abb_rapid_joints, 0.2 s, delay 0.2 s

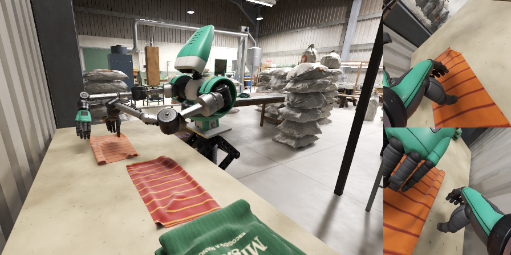R joints 90 26 -77 36 -65 78 94, 667 -192 913, 12 2 -99, 1 100 2, 70, tips 15 4 124, 21 89 125, 4 89 125, -12 90 122, -28 91 109. L joints 75 1 -64 68 79 -71 -34, 510 -166 908, -1 -2 -100, 0 100 -2, 70, tips 15 -4 124, 21 -89 126, 4 -89 126, -13 -90 122, -27 -89 109. Torso joints 229. Base. Camera 647 975 1268, -47 -83 -29, -87 49 1
T_ROB_R: MoveAbsJ [90.2,26.3,-76.7,36.3,-64.7,78.0,93.6], vmax, fine, tool0;
T_ROB_R: g_MoveTo 69.8;
T_ROB_R: Set_thumb [14.9,4.5,124.3];
T_ROB_R: Set_index [21.0,89.3,125.2];
T_ROB_R: Set_middle [4.1,89.1,125.1];
T_ROB_R: Set_ring [-12.4,90.0,121.8];
T_ROB_R: Set_little [-27.6,91.1,108.6];
T_ROB_L: MoveAbsJ [75.4,1.3,-63.6,67.5,79.5,-70.7,-34.2], vmax, fine, tool0;
T_ROB_L: g_MoveTo 69.9;
T_ROB_L: Set_thumb [15.1,-4.0,124.5];
T_ROB_L: Set_index [21.0,-88.7,125.7];
T_ROB_L: Set_middle [4.1,-89.2,125.6];
T_ROB_L: Set_ring [-12.7,-89.5,121.6];
T_ROB_L: Set_little [-26.9,-89.2,109.1];
Set_torso [229.1];
Set_base [0.0,0.0,0.0];

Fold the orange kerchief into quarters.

T_ROB_R: MoveAbsJ [90.2,26.0,-76.7,35.7,-64.7,78.1,93.3], vmax, fine, tool0;
T_ROB_R: g_MoveTo 70.2;
T_ROB_R: Set_thumb [14.9,4.3,124.3];
T_ROB_R: Set_index [20.9,89.7,125.1];
T_ROB_R: Set_middle [4.2,89.8,125.0];
T_ROB_R: Set_ring [-12.4,89.8,121.8];
T_ROB_R: Set_little [-27.5,91.1,108.7];
T_ROB_L: MoveAbsJ [75.4,1.2,-63.6,67.3,79.5,-70.7,-34.4], vmax, fine, tool0;
T_ROB_L: g_MoveTo 70.0;
T_ROB_L: Set_thumb [15.2,-4.6,124.4];
T_ROB_L: Set_middle [4.1,-89.0,125.6];
T_ROB_L: Set_ring [-12.7,-89.7,121.6];
T_ROB_L: Set_little [-27.2,-90.9,108.5];
Set_base [-0.5,0.0,0.0];
